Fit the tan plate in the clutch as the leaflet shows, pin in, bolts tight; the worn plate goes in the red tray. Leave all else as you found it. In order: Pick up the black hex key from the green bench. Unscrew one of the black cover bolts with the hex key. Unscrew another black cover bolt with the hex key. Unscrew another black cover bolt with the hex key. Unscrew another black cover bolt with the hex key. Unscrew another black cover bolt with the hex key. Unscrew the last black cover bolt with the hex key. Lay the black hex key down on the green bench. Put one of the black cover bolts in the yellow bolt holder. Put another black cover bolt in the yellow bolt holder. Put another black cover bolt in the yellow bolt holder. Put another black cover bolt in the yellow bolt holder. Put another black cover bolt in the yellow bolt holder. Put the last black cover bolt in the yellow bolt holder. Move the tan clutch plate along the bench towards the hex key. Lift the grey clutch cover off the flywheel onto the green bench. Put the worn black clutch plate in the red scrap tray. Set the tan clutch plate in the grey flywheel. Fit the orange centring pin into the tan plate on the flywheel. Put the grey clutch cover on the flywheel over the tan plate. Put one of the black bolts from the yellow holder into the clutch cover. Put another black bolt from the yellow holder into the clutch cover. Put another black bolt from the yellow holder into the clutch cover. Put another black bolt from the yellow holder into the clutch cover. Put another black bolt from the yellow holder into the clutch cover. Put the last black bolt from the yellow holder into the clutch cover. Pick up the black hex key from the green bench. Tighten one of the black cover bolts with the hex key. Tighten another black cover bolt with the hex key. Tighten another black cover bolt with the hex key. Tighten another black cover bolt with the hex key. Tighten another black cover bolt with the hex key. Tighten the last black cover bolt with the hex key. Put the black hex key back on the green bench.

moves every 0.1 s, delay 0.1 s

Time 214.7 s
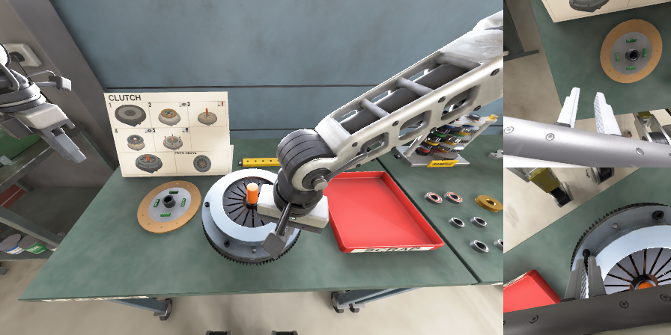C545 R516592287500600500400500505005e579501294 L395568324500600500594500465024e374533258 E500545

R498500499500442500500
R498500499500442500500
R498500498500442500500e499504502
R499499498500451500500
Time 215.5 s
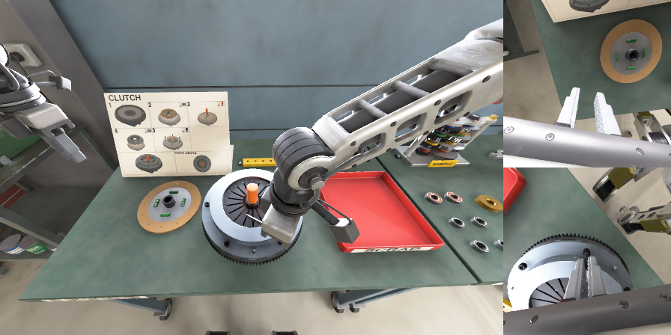C545 R515590287500600500450500413005e579503295 L395568324500600500594500465024e374533258 E500545

R501498501500540500500e500493497
R502500502501554500500
R503500501501558500500e499492496
R503501501500558500500
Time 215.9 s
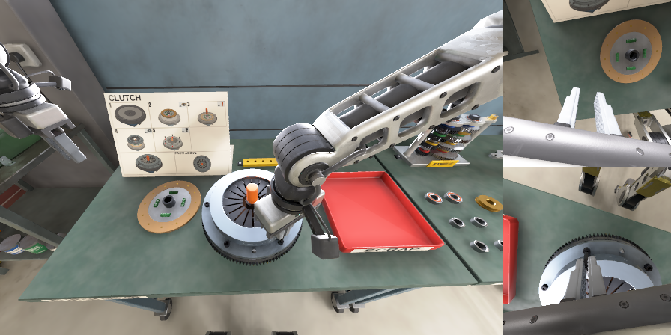C545 R516590287501600500409501459005e579501294 L395568324500600500594500465024e374533258 E500545

R503500500500558500500e499491496
R503500499500559500500
R503500499500559500500e497489495
R502501498500558500500
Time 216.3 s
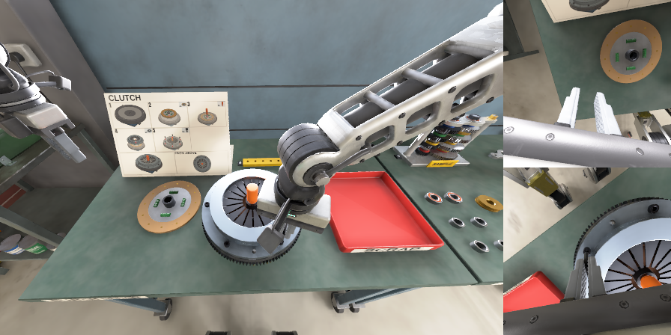C545 R517590287500600500416500554005e578496291 L395568324500600500594500465024e374533258 E500545

R502500498500558500500
R502500498500559500500e494489494
R501500498500559500500
R500500497500558499500
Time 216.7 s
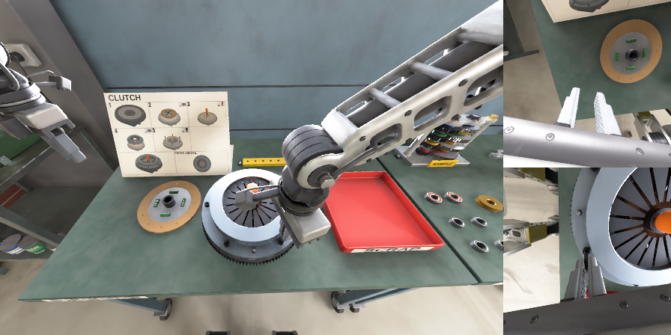C545 R518590286500600500478500597005e576492290 L395568323500600500594500465024e374533258 E500545

R500500496500558499500e487486494
R499501497501558500500
R498501498501559500500
R498500498500559500500
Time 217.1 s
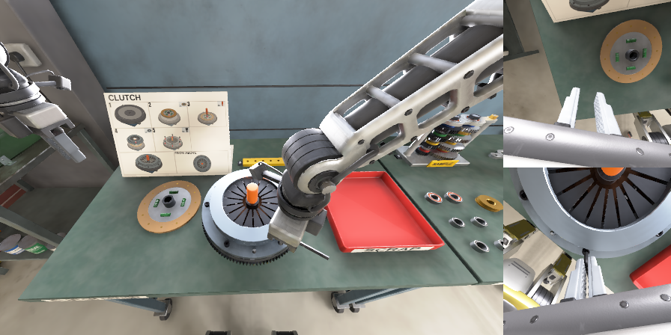C545 R517590285500600500569500572005e570485287 L395568324500600500594500465024e374533258 E500545

R498500499500558500500e482485491
R497500499500558500500
R497500500500559500500
R497500500500559500500
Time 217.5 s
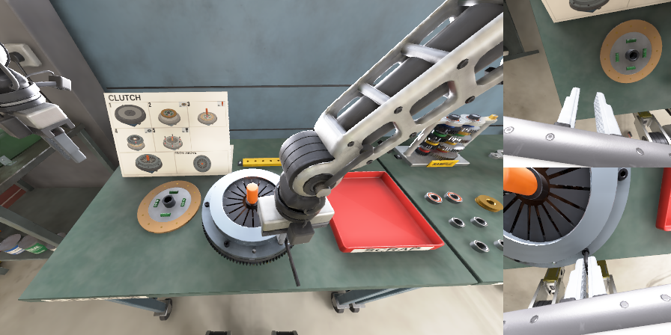C545 R516590285500600500600500492005e562479283 L395568324500600500594500465024e374533258 E500545

R497500501500558500500
R498500502500558499500
R498500502500558500500
R498500502500543500500
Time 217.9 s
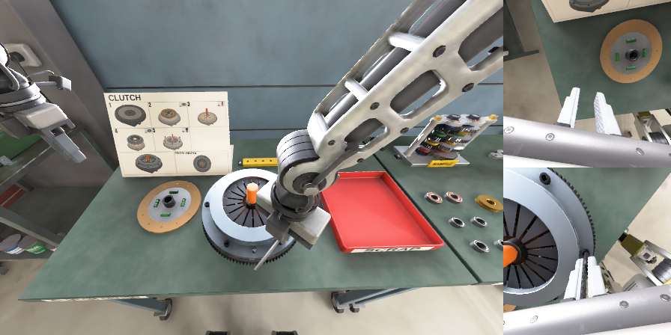C545 R515590285500600500566500425005e554475278 L395568324500600500594500465024e374533258 E500545

R499500501500519500500
hold
R501500500500500500500
hold
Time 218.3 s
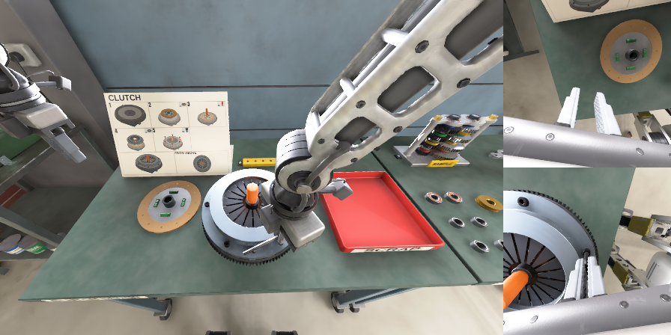C545 R515590285500600500542500409005e549473275 L395568324500600500594500465024e374533258 E500545

R500501500500499500500
R500503500500497500500
R500504499500495500500
R500500500500500500500
R500500500499501500500
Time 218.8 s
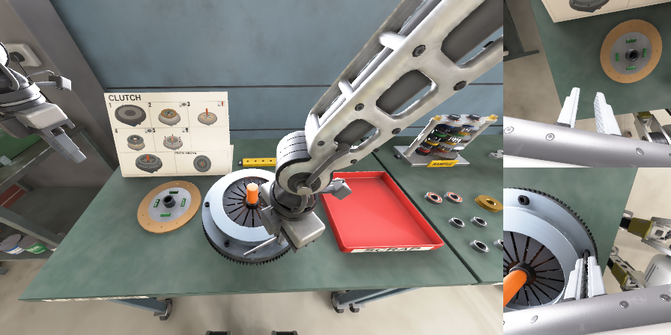C545 R515591285500600501546500411005e549473276 L395568324500600500594500465024e374533258 E500545

hold
R500500500500500500500
hold
hold
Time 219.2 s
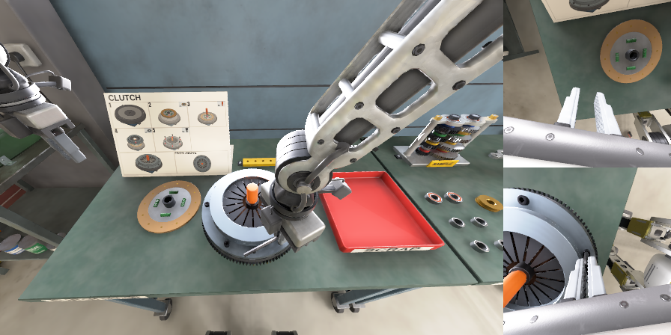C545 R515591285500600500544500410005e549473276 L395568324500600500594500465024e374533258 E500545

R500497500500499500500
R500495499500499501500
R499498499500502501500
R498502500500504500500
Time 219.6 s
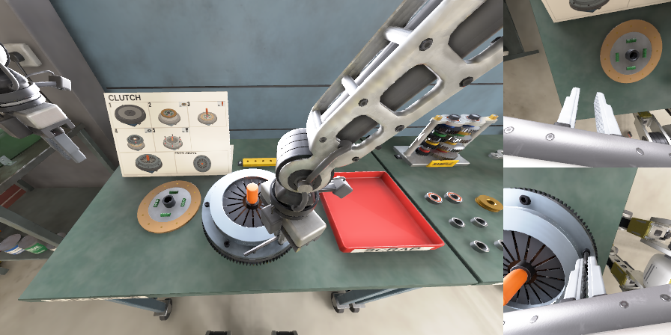C545 R515590285500600500545500411005e550472275 L395568324500600500594500465024e374533258 E500545

R498502500500503500500
hold
R501500500
hold
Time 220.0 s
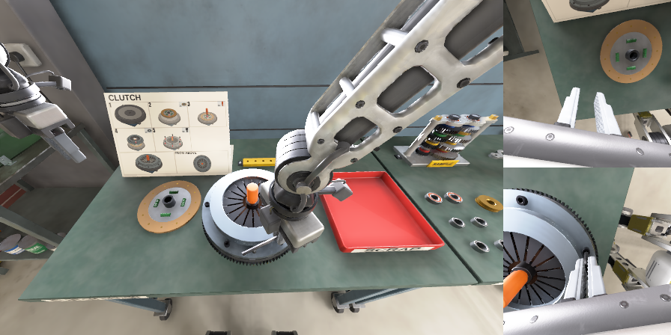C545 R514590285500600500542500409005e549473275 L395568324500600500594500465024e374533258 E500545

hold
R500501500
R500502500500499499500
R500502500500494499500
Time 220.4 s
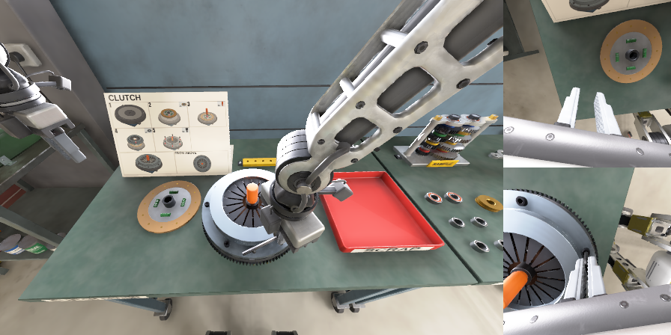C545 R515591285500600500542500409005e548473276 L395568324500600500594500465024e374533258 E500545

R500502500500488500500
R501501499500486500500
R501500499500485500500
R501500499499485500500
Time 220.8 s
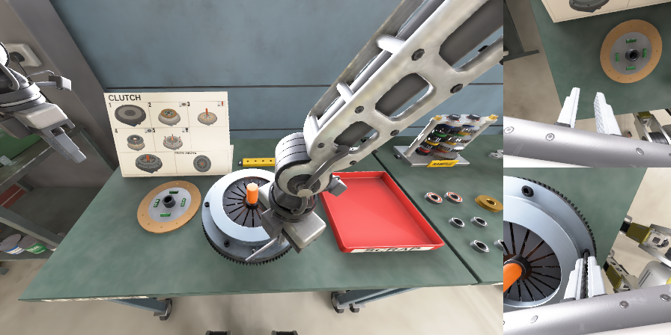C545 R515591285500600500559500419005e550474277 L395568324500600500594500465024e374533258 E500545

R501500499499485500500
R501500499500486500500
R501500499500486500500
R501500499500485500500
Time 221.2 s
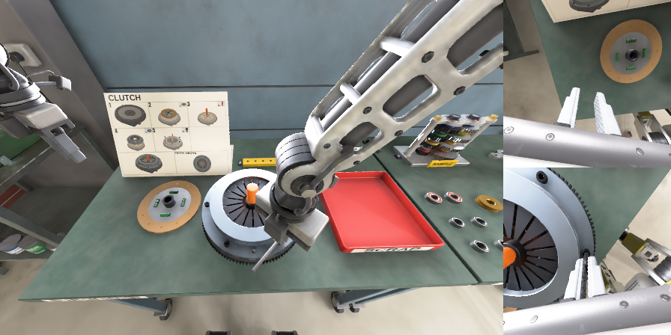C545 R515591285500600500576500435005e553475279 L395568324500600500594500465024e374533258 E500545

R501500499500485500500
R501500499500485500500
R501500499499485500500
R501500499499486500500
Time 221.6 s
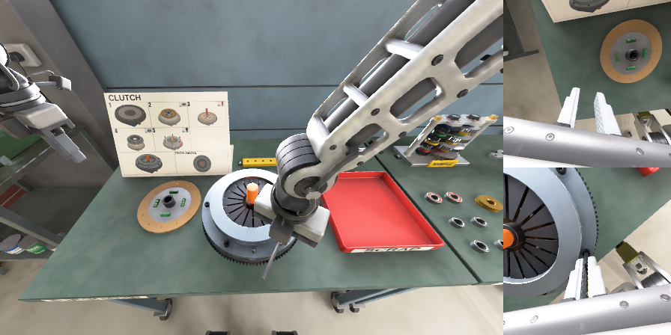C545 R515591285500600500589500454005e556476280 L395568324500600500594500465024e374533258 E500545

R501500499500486500500
R501500499500485500500
R501500499500485499500
R502500499499486500500
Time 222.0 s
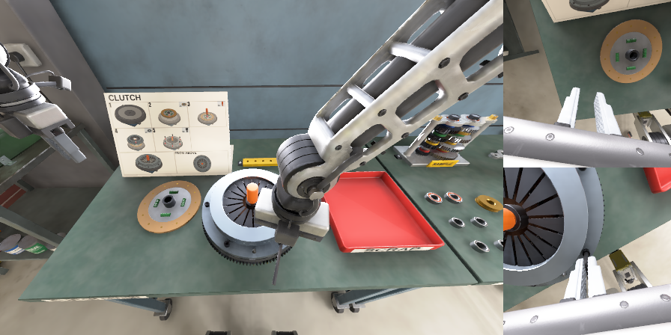C545 R516591284500600500596500472005e557477281 L395568324500600500594500465024e374533258 E500545

R502501499499486500500
R502501499500486500500
R502501499500485499500
R502501499499485499500
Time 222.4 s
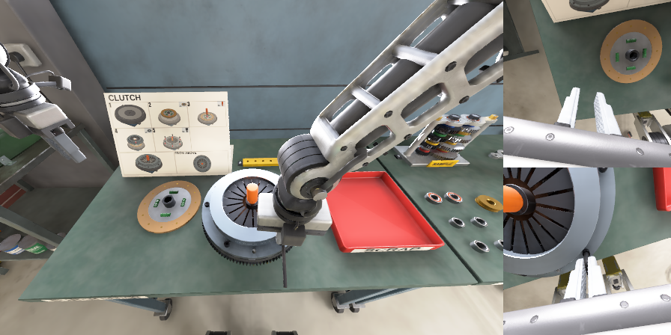C545 R516591284500600501600500497005e560479283 L395568324500600500594500465024e374533258 E500545

R502501499499486500500
R502501499500486500500
R502501499500485499500
R502501499499485499500
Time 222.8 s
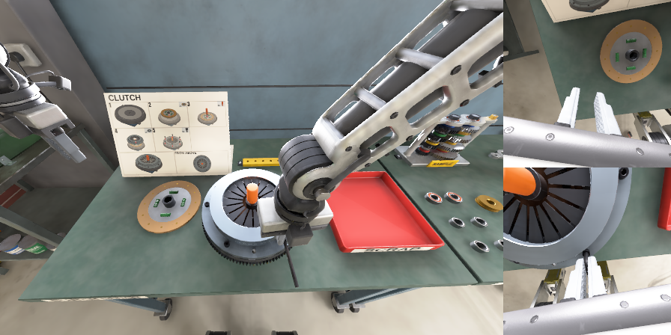C545 R516591284500600501599500516005e562481284 L395568324500600500594500465024e374533258 E500545

R502501499499487499500
R502501499499496500500
R501502499499504500500
R501502499499505499500
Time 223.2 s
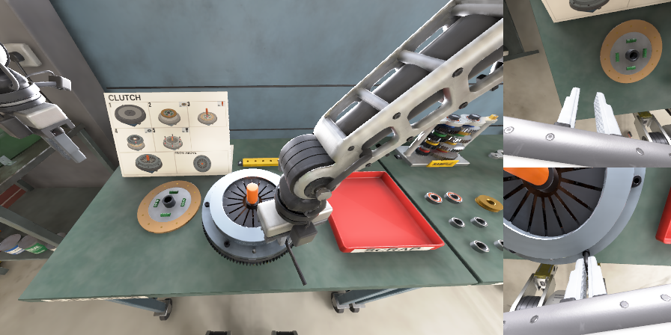C545 R517591284499600501596501529005e564482285 L395568324500600500594500465024e374533258 E500545

hold
hold
R502501500500477500500
R503501501500452500500
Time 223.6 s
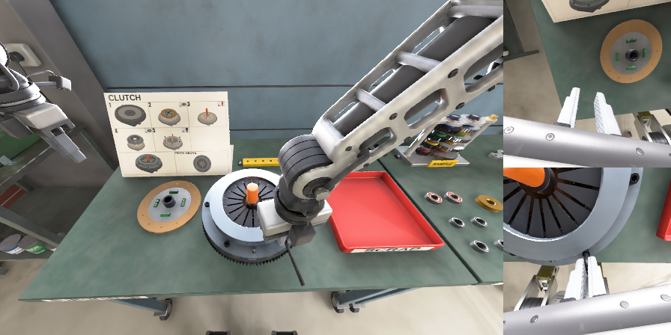C545 R517592285500600501592500539005e565483286 L395568324500600500594500465024e374533258 E500545

R503501502499443500500
R502501502499443499500e514513508
R502500503500442500500
R501500503500442500500e511511505
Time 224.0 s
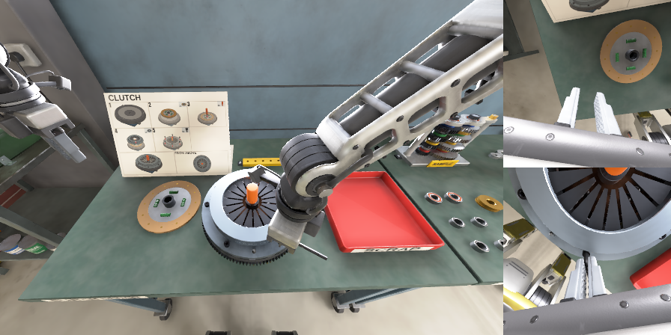C545 R517592285500600500540500592005e570488288 L395568324500600500594500465024e374533257 E500545

R501500503500442500500
R500500503500442500500e507510504
R499500503500442500500
R499500502500442500500
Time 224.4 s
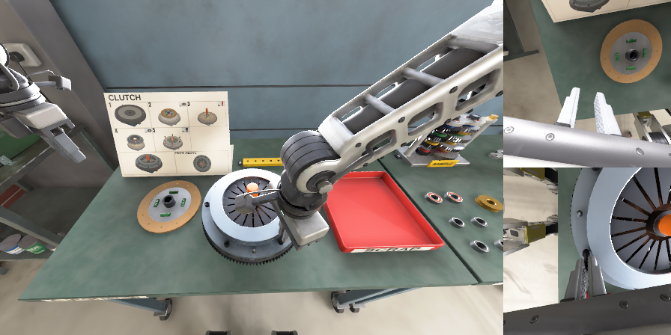C545 R517592287500600500446500584005e576494291 L395568324500600500594500465024e374533258 E500545

R498500502500442500500e504509504
R498500502500442500500
R498500501500442500500e501506503
R498500500500442500500
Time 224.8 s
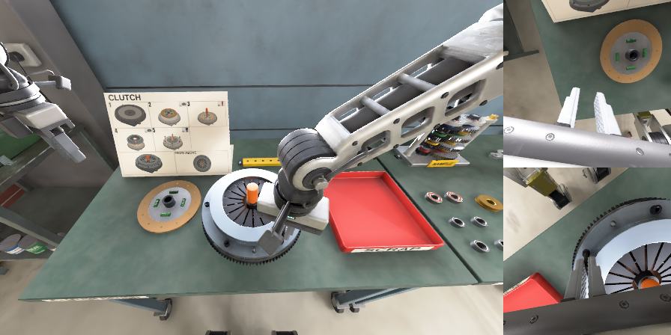C545 R516591287499600500401500512005e577498293 L395568324500600500594500465024e374533258 E500545

R497500500500442500500
R498500499500442500500e501507503
R498500499500442500500
R498499498500446500500
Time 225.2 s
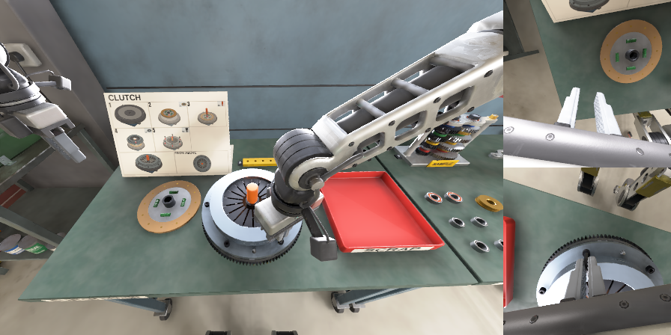C545 R515591287500600500427500431005e578501294 L395568324500600500594500465024e374533258 E500545

R499496499500468500500e501500500
R500492500500495500500e501493497
R501494501500525500500e501492496
R502498502500547500500e500492496
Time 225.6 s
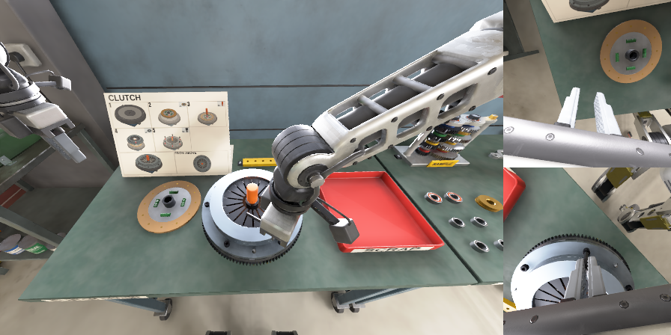C545 R515589287500600500436500423005e578500294 L395568324500600500594500465024e374533258 E500545

R503500502500557500500
R502500501500558500500
R503501500500558500500e497490496
R503500500500559499500
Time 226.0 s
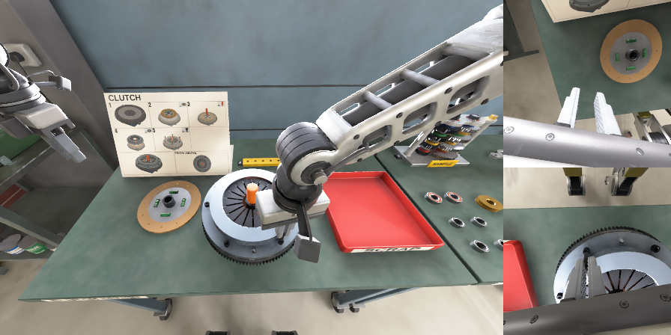C545 R516590288500600500400500499005e578497292 L395568324500600500594500465024e374533258 E500545

R503500499500559499500
R502500498500558500500e495489494
R502501498500558500500
R502500498501558500500
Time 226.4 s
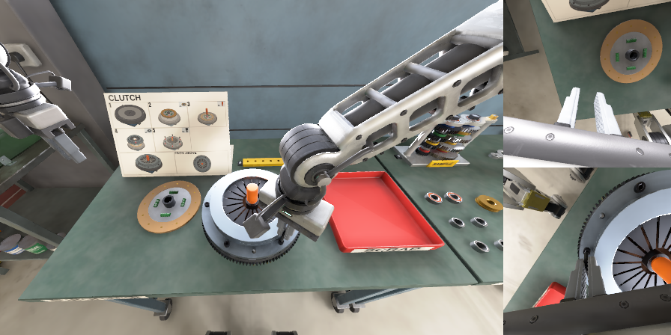C545 R517590287500600500436500577005e576492290 L395568323500600500594500465024e374533258 E500545

R501500497501559500500e491487494
R501500497500559500500
R500500497500558500500e487486493
R499500497500558500500
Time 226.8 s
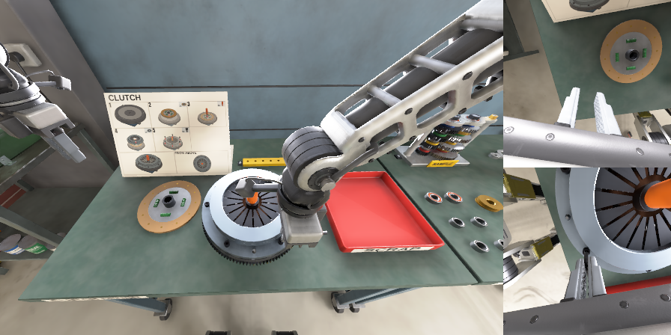C545 R518590286500600500519500598005e571486287 L395568324500600500594500465024e374533258 E500545

R498500497500559499500
R499501498500559499500e481485491
R498501499500558500500
R497500499500558500500
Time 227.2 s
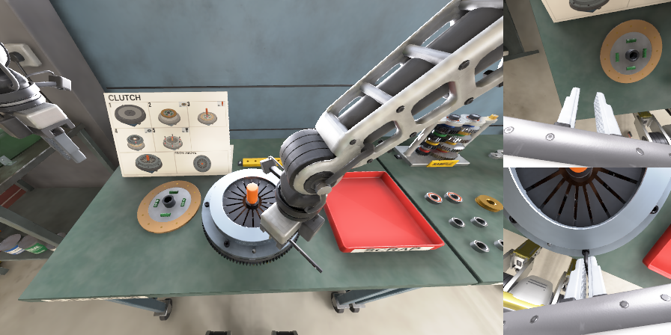C545 R517590285500600500588500547005e564480283 L395568324500600500594500465024e374533258 E500545

R497500500500559500500
R497500500500559500500
R498500501500558499500
R498500501500558499500
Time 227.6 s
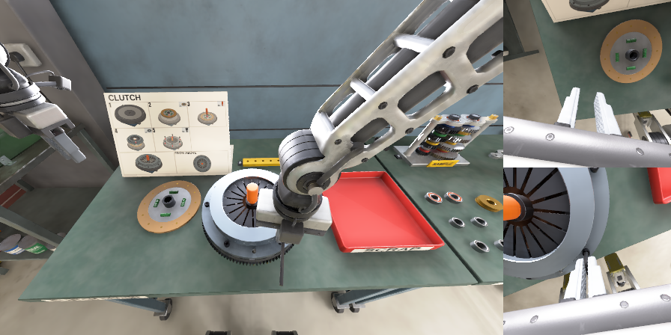C545 R516590285500600500592500461005e554474278 L395568324500600500594500465024e374533258 E500545

R497500502501558500500
R498500503501554500500
R499500502500534500500
hold
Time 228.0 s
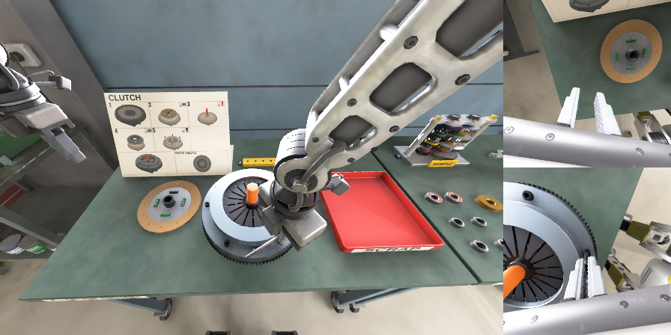C545 R515590286500600500543500410005e545471272 L395568324500600500594500465024e374533258 E500545

hold
hold
hold
R500502499500498500500
R500503499500496500500
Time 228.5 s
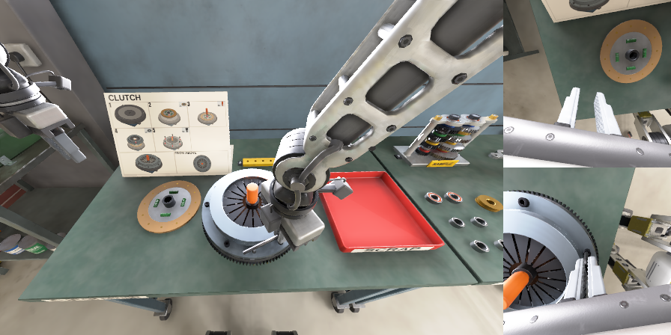C545 R515590286500600500542500409005e545471272 L395568324500600500594500465024e374533258 E500545

R500503499500495500500
R500500500500500500500
hold
hold
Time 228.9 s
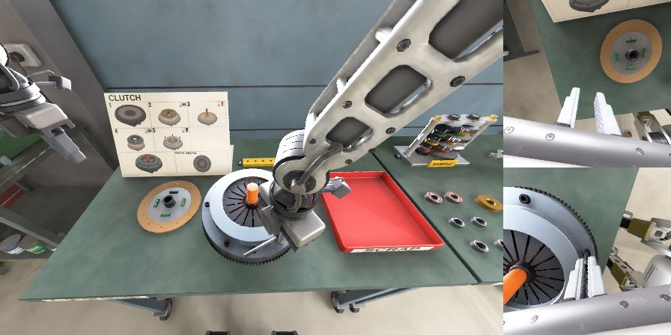C545 R515590285500600500545500411005e544471272 L395568324500600500594500465024e374533258 E500545

hold
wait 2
R500497499499499500500
R500495499
R499498500500502501500
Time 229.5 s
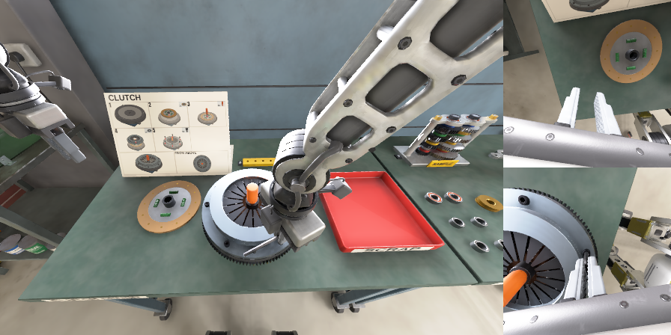C545 R515590285500600500545500411005e545471272 L395568324500600500594500465024e374533258 E500545

R498502500500504501500
R499502500500503500500
hold
R500500500
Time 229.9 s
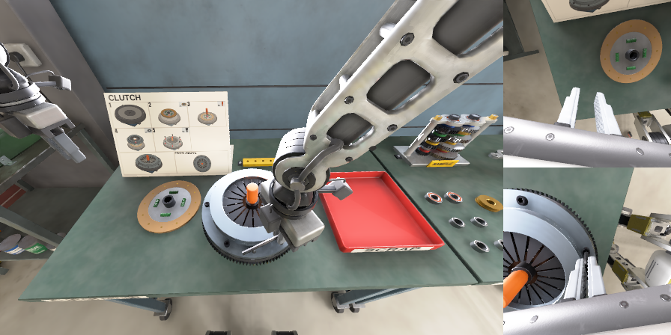C545 R514590285500600499541500409005e545471272 L395568324500600500594500465024e374533258 E500545

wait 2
R501500500
hold
R501501500501500500500
R500502500501499500500
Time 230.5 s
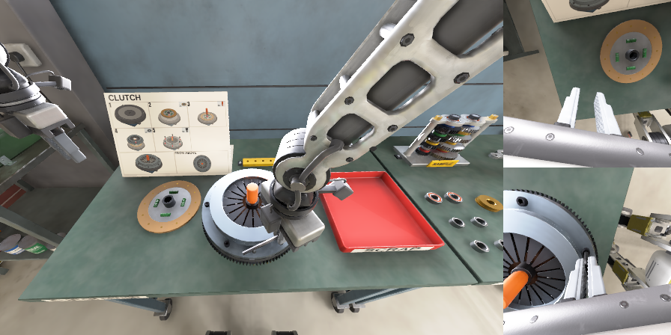C545 R515590285500600500542500409005e545471272 L395568324500600500594500465024e374533258 E500545

R500502500500494499500
R501501500500489500500
R501501500500486500500
R501501500500485500500
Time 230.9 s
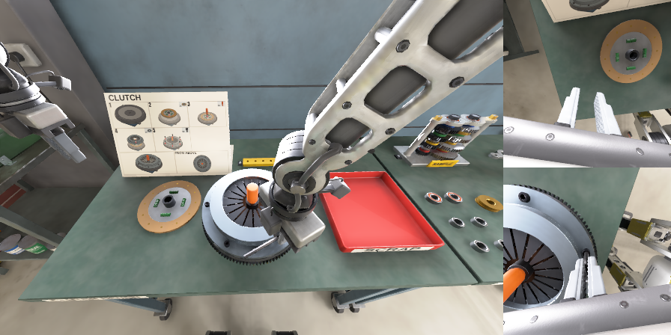C545 R515591285500600500552501414005e545471273 L395568324500600500594500465024e374533258 E500545

R501501500500485500500
R501501500500485500500
R501501500500485500500
R501501500500485500500
